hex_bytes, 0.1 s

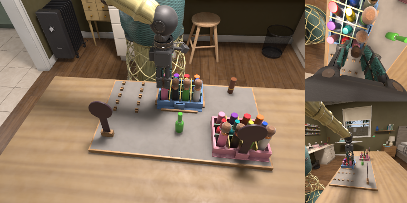R 18 535 621, 0 100 -1, -14 -1 -99, 40. Camera 679, -3 72 69, 100 5 0

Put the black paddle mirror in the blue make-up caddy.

7F0819744800800800A4B
